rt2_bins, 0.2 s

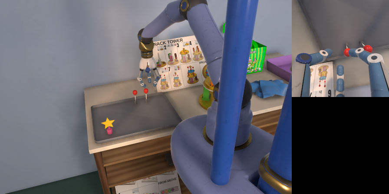R 600 -9 128, -2 0 -100, 87 49 -2, 43, tips 0 -29 146, 26 15 147, -26 15 146. Base. Camera -362 517 711, 76 -39 -52, -50 -86 -7

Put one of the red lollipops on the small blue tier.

0 138 139 121 128 128 128 176 128 128 128 128 128 128 128 128 128 128 128 128
